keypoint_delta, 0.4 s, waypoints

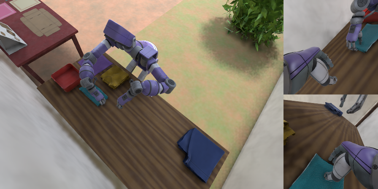R -284 1174 520, 1 100 0, 74 0 -67, 39, tips 15 20 124, 21 74 126, 4 74 125, -13 75 122. L -83 1034 433, 0 100 0, 88 0 47, 31, tips 15 -24 124, 21 -70 126, 4 -70 125, -12 -70 121. Base. Camera 1196, 5 89 44, 100 -6 0

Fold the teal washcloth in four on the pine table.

R500507500497501503503501497t500500500i500500500m500500500r500500500 L500500500496500498504500502t500500500i500500500m500500501r500501501
